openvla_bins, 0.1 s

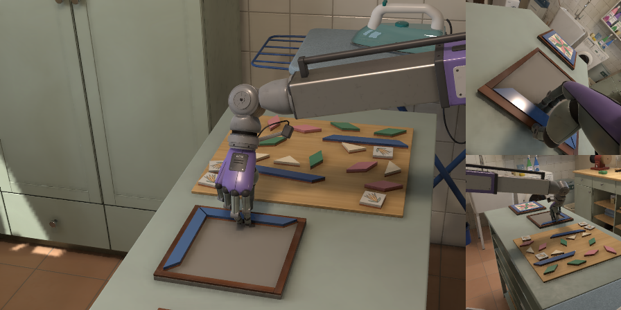R 28 119 1420, 7 81 58, -28 57 -77, 30, tips 15 25 122, 24 71 123, 6 71 123, -9 31 78, -18 32 70. Base. Camera 814, -4 -88 -48

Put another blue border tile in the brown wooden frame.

128 124 125 128 128 128 82 128 128 128 128 128 128 128 128 128 128 128 128 128 128 128 128 128 128
